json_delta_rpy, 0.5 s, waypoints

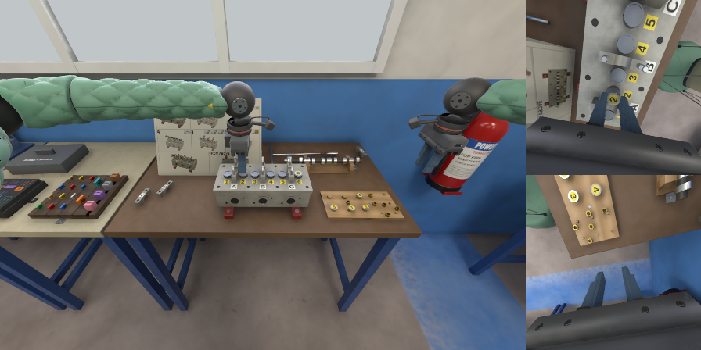R 653 -502 153, 0 0 -100, 100 -1 0, 31. L 665 62 142, 0 0 -100, -100 1 0, 22. Base. Head 0 39. Camera 147 -2 532, 77 0 -64, 0 -100 0

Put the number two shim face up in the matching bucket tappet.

{"right": {"position": {"x": -0.5, "y": -0.5, "z": -0.2}, "rotation": {"roll": 0.2, "pitch": 0.4, "yaw": 0.5}}, "left": {"position": {"x": 0.4, "y": 0.3, "z": -5.4}, "rotation": {"roll": 0.1, "pitch": -0.1, "yaw": 0.0}, "grip": 0.00}, "base": {"forward": 0.0, "left": 0.1, "turn_left": 0.1}}
